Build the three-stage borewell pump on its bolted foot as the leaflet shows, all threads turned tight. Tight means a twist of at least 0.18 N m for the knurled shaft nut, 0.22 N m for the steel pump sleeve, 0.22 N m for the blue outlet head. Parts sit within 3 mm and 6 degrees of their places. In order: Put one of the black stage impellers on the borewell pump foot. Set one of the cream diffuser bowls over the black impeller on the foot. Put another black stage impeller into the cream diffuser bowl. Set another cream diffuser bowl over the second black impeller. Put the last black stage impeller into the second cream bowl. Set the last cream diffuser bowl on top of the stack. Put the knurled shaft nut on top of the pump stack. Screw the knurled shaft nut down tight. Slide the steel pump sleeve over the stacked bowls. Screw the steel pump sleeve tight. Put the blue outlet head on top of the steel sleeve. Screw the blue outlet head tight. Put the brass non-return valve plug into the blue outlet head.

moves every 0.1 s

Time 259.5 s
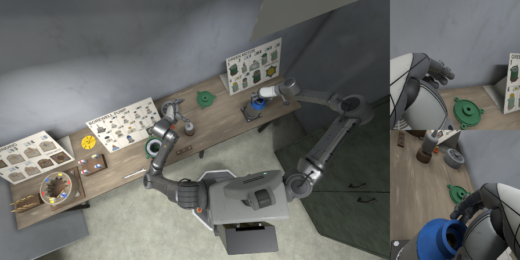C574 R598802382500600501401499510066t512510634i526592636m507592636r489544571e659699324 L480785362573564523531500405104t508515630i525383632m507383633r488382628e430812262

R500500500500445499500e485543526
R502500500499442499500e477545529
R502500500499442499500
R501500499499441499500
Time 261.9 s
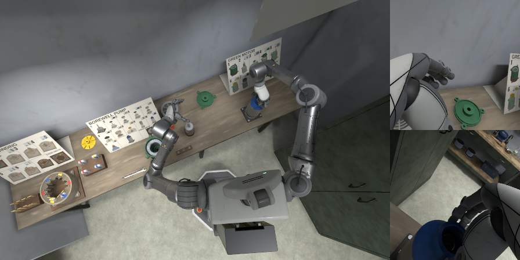C574 R598802383500600500543500410051t512512634i526580636m507580636r489544571e626712344 L479785362573564523531500405104t508515630i525383632m507383633r488382628e430812262

R501500499500538501500i500494500
R501500499500549501500t501507500i499497500m500495499e523514496
R501500498500555501500t501520498i499491498m500488497r500500498
R500499498501556501500t502530494i498486496m500483495r500500497
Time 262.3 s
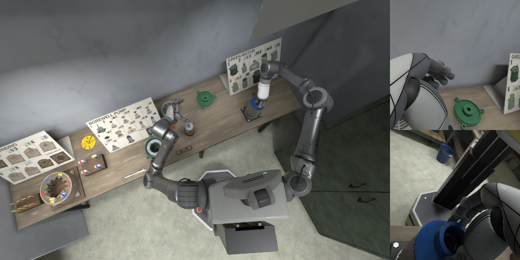C574 R598802382500600500474500403048t513515634i526578636m507580636r489544570e635716342 L480785362573564523531500405104t508515630i525383632m507383633r488382628e430812262

R500499498500556501500t502532493i498484496m500482494r500500497
R501499499500556501500t503533493i498483496m499481494r500500497e543496479
R501499499500556501500t502532493r500500497
R501499498501556501500t502532493m499480494r500500497
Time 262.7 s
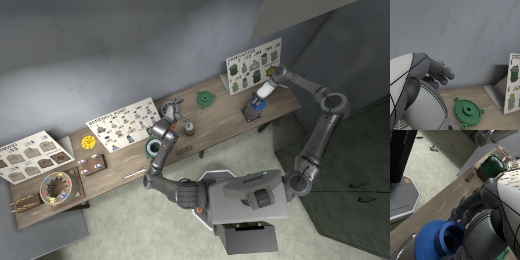C574 R597802382501600499413501451046t513516634i527577635m507580635r489544566e653714333 L479785362573564523531500405104t508515630i525383632m507383633r488382628e430812261

R502499498501556501500t502532493r500501497
R502499498501556501500t502532493r500501497e532483471
R502499498501556501500t502532493r500501497
R502499498501556501500t502531493r500501497
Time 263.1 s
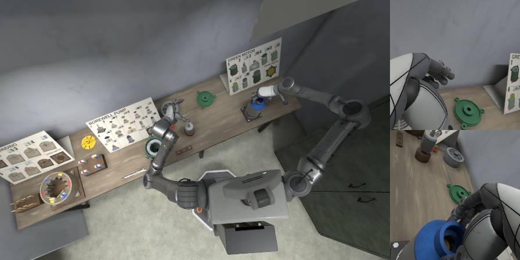C574 R597802383500600499404500529046t513517634i527578636m507581636r489545562e666707322 L479785362573564523531499405104t508515630i525383632m507383633r488382628e430812262

R502500497501556501500t502531493
R501499497501553501500t502531492r500501498
R501498497501541500500t502531492r500501499e479470503
R502499497501529499500t502530493e487485503
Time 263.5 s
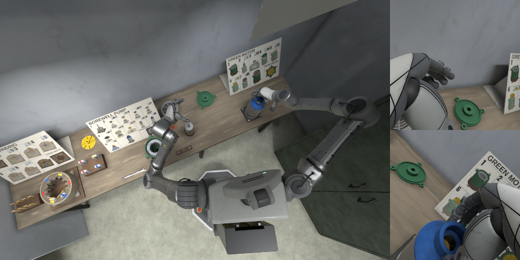C574 R597802383498600500443499582046t513517634i527578636m507581636r489546560e662694319 L479785362573564523531499405104t508515630i525383632m507383633r488382628e430812262

R503499496500522498500t502531493e493495503
R503499496500520499500t502530493m499479493e495499504
R503499496500520499500t502530493e496502504
R502499496500529499500t502530493e497509507
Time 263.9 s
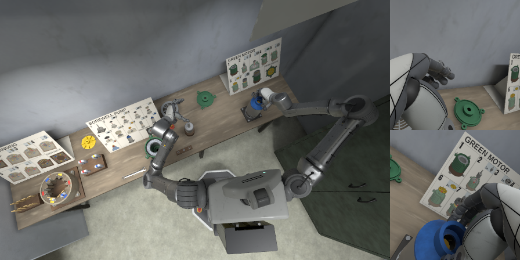C574 R597802384499600500471499596046t513517634i527578636m507581636r489547560e660693320 L479785362573564523531499405104t508515630i525383632m507383633r488382628e430812262

R502499497500543499500t502530493e496520513
R502500496500552499500t502530493e492527520
R502500496499555499500t502530493e477521526
R502500496499556499500t502530493e461508529
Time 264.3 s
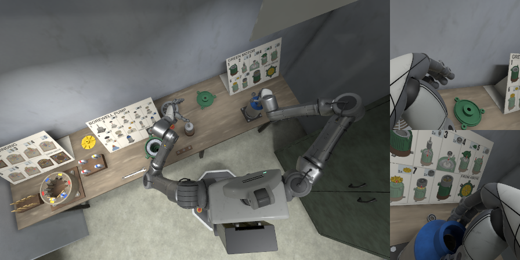C574 R597802384498600501544500590046t513517634i527578636m507581636r489547560e657702327 L479785362573564523531499405104t508515630i525383632m507383633r488382628e430812262

R502500495499556498500t502530493e454501528
R501499495499549498500t502531493e458501523
R501499495499538499500t502531493e466502517
R502499494499525499500t502530493m498477492e478503511
